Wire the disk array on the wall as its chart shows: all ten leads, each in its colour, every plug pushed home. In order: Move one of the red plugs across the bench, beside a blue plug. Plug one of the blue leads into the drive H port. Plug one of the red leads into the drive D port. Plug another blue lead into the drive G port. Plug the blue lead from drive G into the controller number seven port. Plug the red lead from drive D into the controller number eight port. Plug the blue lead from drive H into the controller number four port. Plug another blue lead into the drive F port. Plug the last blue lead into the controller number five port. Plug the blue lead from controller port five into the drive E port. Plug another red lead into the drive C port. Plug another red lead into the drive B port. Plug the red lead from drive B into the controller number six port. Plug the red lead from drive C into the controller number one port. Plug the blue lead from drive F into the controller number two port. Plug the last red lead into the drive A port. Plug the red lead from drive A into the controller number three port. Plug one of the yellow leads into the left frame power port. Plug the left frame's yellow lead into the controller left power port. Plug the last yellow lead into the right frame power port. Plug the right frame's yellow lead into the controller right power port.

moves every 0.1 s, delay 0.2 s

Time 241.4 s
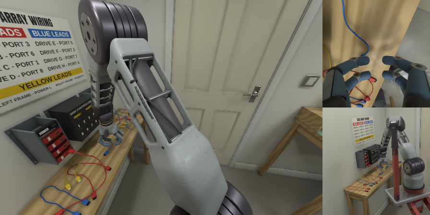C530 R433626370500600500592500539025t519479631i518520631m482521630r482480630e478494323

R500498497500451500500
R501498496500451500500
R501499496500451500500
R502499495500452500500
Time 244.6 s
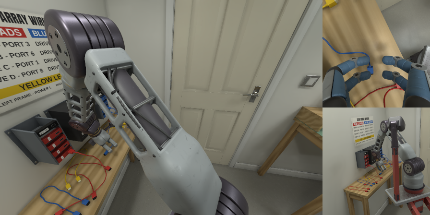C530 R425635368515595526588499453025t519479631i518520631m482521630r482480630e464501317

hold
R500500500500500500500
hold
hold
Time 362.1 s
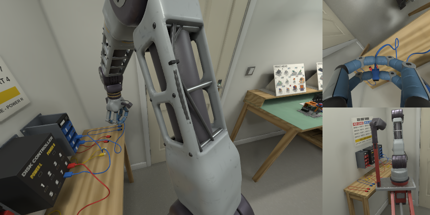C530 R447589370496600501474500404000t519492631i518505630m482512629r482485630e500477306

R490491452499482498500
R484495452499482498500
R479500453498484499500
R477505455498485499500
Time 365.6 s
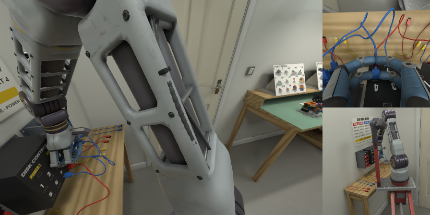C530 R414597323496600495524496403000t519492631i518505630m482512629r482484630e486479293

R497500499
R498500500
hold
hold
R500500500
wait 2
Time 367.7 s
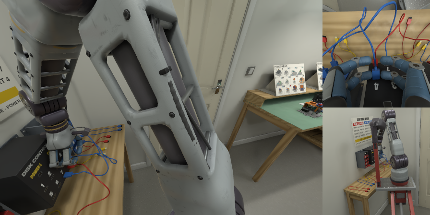C530 R415597324496600495524496403020t519482630i518518630m482518631r482482631e486479293

R500499500t500501500
R500498500
R501495500
R502492501
R504490501
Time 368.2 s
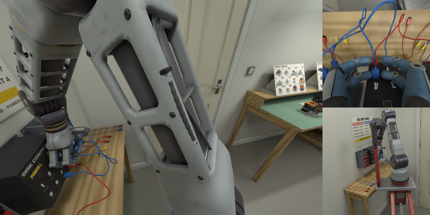C530 R415596324496600495524496403019t519482630i518518630m482518631r482482631e487478293

R504489501
R504491501
R503494501
hold
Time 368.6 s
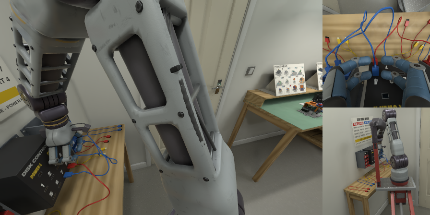C530 R416592324496600495524496403019t519482630i518518630m482518631r482482631e490477292

R501499500
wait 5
R499500500
hold
hold
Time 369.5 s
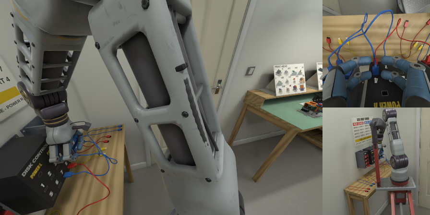C530 R417591324496600495524496403019t519482630i518518630m482518631r482482631e490477291

hold
R506500501
R514499503500502500500
R526497507500507500500
R536496511500514500500
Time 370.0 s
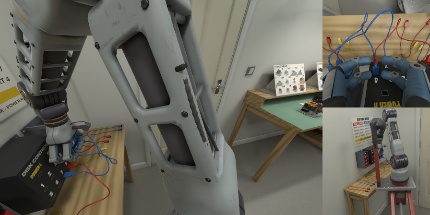C530 R418591325496600495524496403019t519482630i518518630m482518631r482482631e492476291

R544496516500523501500
R545498520501532501500
R539499527501537500500
R529501533501539500500
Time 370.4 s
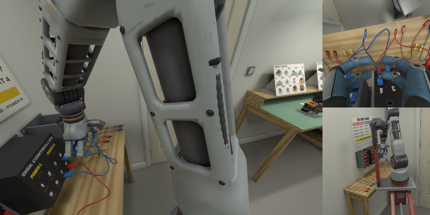C530 R434590330494600496499496400019t519482630i518518630m482518631r482482631e504473289

R518503541501540500500
R510504546501541500500
R503508549501541500500
R499511549501541500500
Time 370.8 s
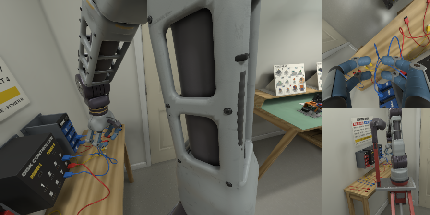C530 R444590344492600501446497416019t519482630i518518630m482518631r482482631e506473293

R493517548501540499500
R488522547501540499500
R483526546501541500500
R482528546501541500500
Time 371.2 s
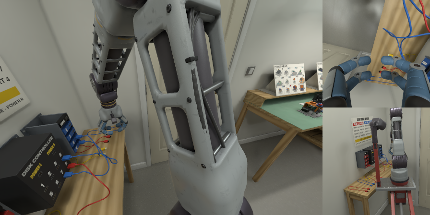C530 R443596365495600506408498460019t519482630i518518630m482518631r482482631e496479306

R481528547501541500500
R482529548501541499500
R485528550501541500500
R487528551501540500500
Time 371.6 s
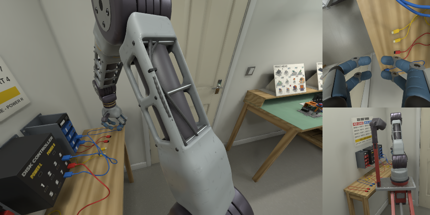C530 R436607384500600508402499517019t519482630i518518630m482518631r482482631e484491323

R488527552501540500500
R489528553500541500500
R490528554500540500500
R491529552500537500500
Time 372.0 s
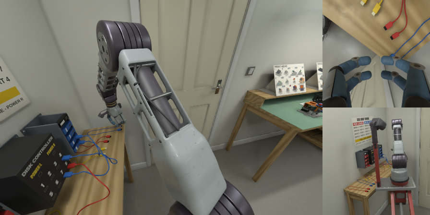C530 R431619405505600506427500569019t519482630i518518630m482518631r482482631e476509340

R491529545501530500500
R492527536501522500500
R494521524501512500500
R496515513501505500500
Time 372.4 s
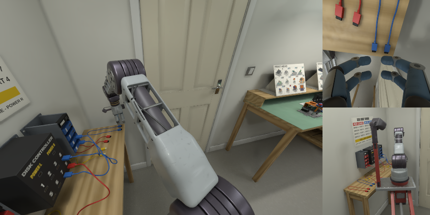C530 R428631425508600502468500595019t519482630i518518630m482518631r482482631e471532354

R498507505
R499503502
hold
hold
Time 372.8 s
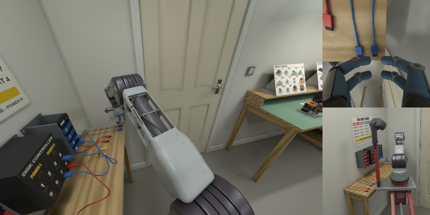C530 R427636430509600502475500597019t519482630i518518630m482518631r482482631e470538356

hold
R502500500499500504500
R505501500497500510500
R510502501495499518500
R512503501493499524500
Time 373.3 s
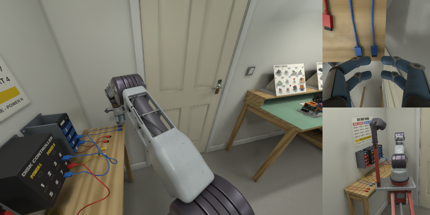C530 R427636430505600502475500597019t519482630i518518630m482518631r482482631e472536357

R506504500493499524500
R495505498494499520500
R480507494497499513500
R471509491499500506500
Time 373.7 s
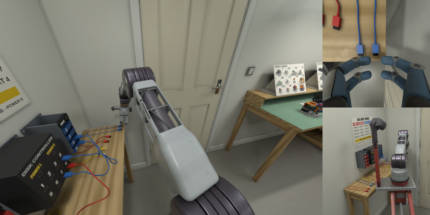C530 R429637430475596493474500597019t519482630i518518630m482518631r482482631e482532360

R472510492
R480511494
R489508497
R493505498
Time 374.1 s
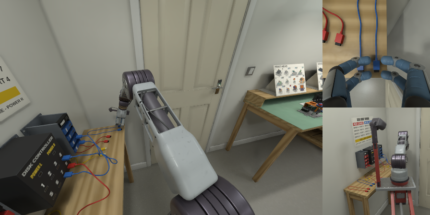C530 R418641427467594491474500596019t519482630i518518630m482518631r482482631e478537360

hold
hold
hold
Rt500503500i500497500m500496500r500504500
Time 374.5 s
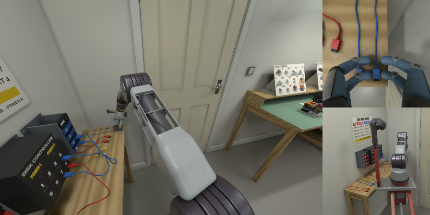C530 R416643427467594491474500596019t519482630i518518630m482518631r482482631e477538360

Rt500504500i500495500m500495500r500505500
R500501500t500504500m500495500r500505500
Rt500499500i500499500m500499500r500501500
Rt500501499i500497498m500495497r500505497
hold
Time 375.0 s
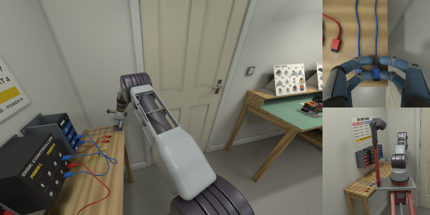C530 R416643427467594491474500596012t519485630i518513630m482514631r482485631e477538360

Rt500503499i500496498m500494497r500506497
hold
hold
hold
R501499498
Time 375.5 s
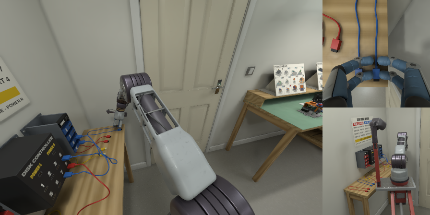C530 R416643427467594491474500596005t519488629i518510628m482514630r482486630e477538360

R502496494
R505492486500500499500i500499500
R508489477500500498500t500501499i500498499m500493497r500507497
R510491469501500495500i500498499m500492496
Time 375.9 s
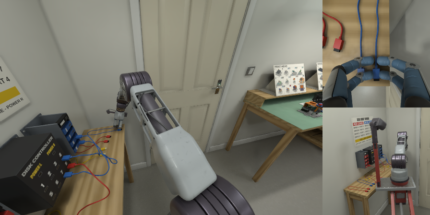C530 R417642424468594491474500596005t519488629i518509628m482514630r482486630e477534358

R510498465502500491500t500501499i500498499r500508496
R509505467503500489500t500502499i500498498m500491495r500509495
R507510475503500488500i500497499m500490495r500510495
R504511484503500490500t500502499i500497498m500489494r500511494
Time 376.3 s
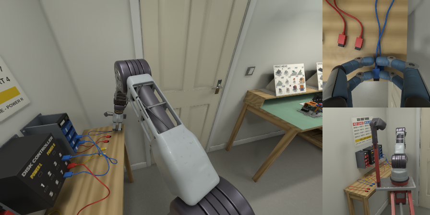C530 R421641411477597494474500597001t519490628i518507627m482513630r482486630e476522351

R501509492502500493500t500497503i500506504m500498500r500502500
R501505497t500497503r500503500
hold
Rr500504500
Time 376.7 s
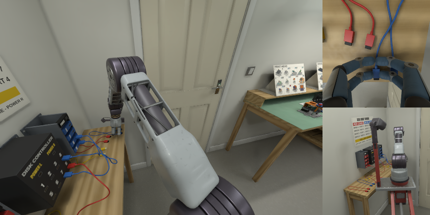C530 R422644406487599497474500597006t519488630i518511630m482514631r482486631e473522348

Rm500497500
Rr500504500
R500503500m500496499
Rr500504499
Rm500495499r500505499
hold
R500500500500500500500
hold
Rm500494498r500506498
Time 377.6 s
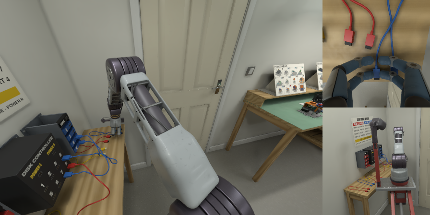C530 R422643406488599497474500597008t519488630i518512630m482514632r482487632e473522348

hold
R500500500m500493497r500506497
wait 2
Rm500493496
Rm500492496r500507496
R500501500t500497500i500504500m500496496r500503496
R499503500t500494500i500506500m500499496r500500496
R499503500500499499500m500500496r500499496
Rm500501497
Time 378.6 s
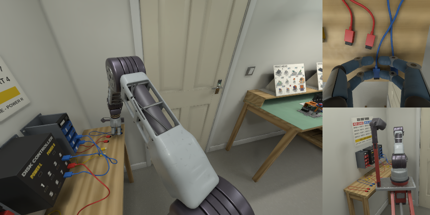C530 R422644406488599497474500597012t519486630i518514630m482514631r482486631e472522348

R500501500501500497500m500501499r500499499
R499500499502501494500m500502500r500498500
R497501499502500490500m500503502r500497502
R497503499503500488500
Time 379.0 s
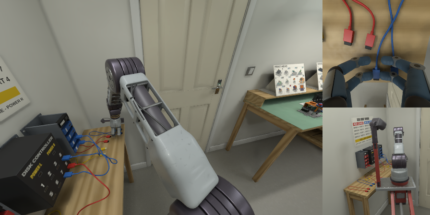C530 R422644406491600498474500596020t519482630i518518630m482515628r482485628e471523348

R498504500503500489500m500502502r500498502
R499503500503500493500
R500503500501500496500m500501501
hold
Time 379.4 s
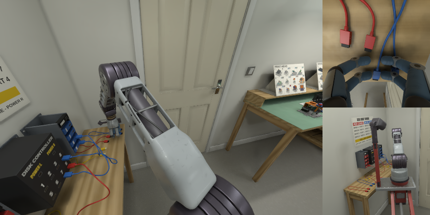C530 R422645406506600501474500596020t519482630i518518630m482517630r482482630e466526346

hold
hold
hold
Rm500501502
hold
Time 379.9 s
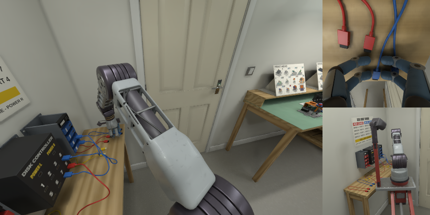C530 R422645406508600502474500597020t519482630i518518630m482517630r482482630e465527346

Rm500502502
hold
R500501500
R500499500
R501498501500503500500
R501499501500507500500
R501500501499507500500m500500499
R501503501499505500500m500499499
R500503501
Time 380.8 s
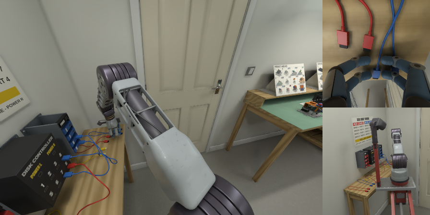C530 R422645406508600502480500598020t519482630i518518630m482519632r482482630e466527346

R500502500
hold
hold
hold
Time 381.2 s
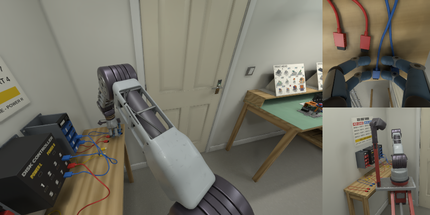C530 R422645407509600501483500599020t519482630i518518630m482518630r482482630e465527347

hold
R500503499
hold
R500503499500500499500
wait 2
R500503500t500500501i500500501m500501501
hold
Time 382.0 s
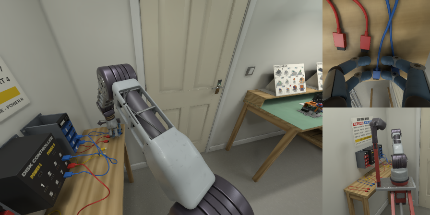C530 R422646407509600502483500599019t519482630i518517630m482518630r482482630e465527346

hold
Rt500503501i500497501m500497501r500503501
Rt500505500i500496500m500496500r500505500
Ri500495500m500495500
Rt500503500i500495500m500495500r500505500
Rt500503500i500495500m500501500r500500499
Rt500503500i500495500m500500499r500500499
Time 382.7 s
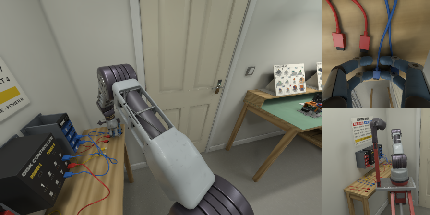C530 R422645407509600502483499599011t519487630i518514630m482515631r482485631e465528346

Rt500503500i500495500
Rt500503500i500495500
Rt500503500i500495500m500500501
Rt500503500i500495500
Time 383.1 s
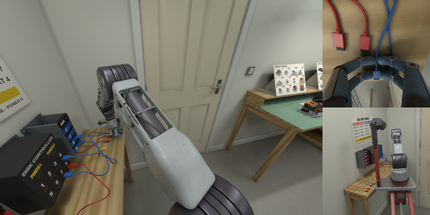C530 R422646407509600502483500599003t519490630i518509630m482516630r482485630e465528346

Rt500503500i500495500
Rt500504500i500495500
Rt500502498i500494497m500495498r500505498
Rt500509493i500484489m500484491r500516491
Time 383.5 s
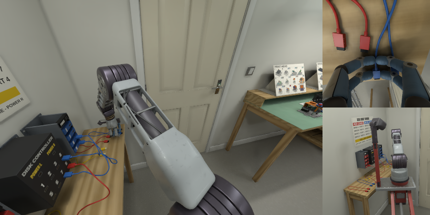C530 R422645407509600502483500599000t519492631i518507631m482516631r482485630e465527346

Rt500515488i500476480m500475483r500524484
Ri500477482m500477485
Rt500515488i500476481m500476484
Rt500516488r500524484
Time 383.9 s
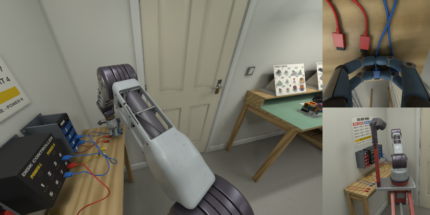C530 R422645407509600502483500599000t519492630i518506630m482514630r482487630e465528346

R501501499i500475480m500475483r500525483
R501497499t499517487
R501492499i500474479m500474482r500525482
R500485500t500517487r500526482
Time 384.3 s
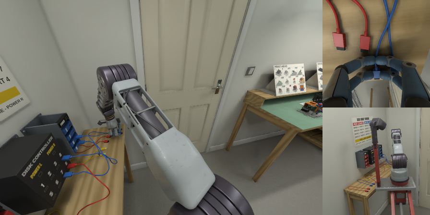C530 R423645407510600502483500599000t519492630i518506630m482514630r482487630e465527346

R500483500
R500486500
R500492500
R499496500
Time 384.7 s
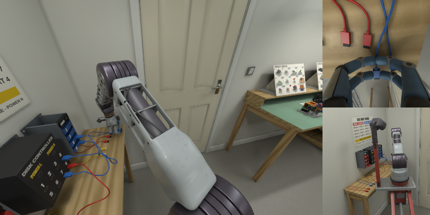C530 R423639407509600502483500598000t519493630i518506630m482514630r482486630e467524345

hold
hold
hold
R501495501500499500500
R502489502500497500500
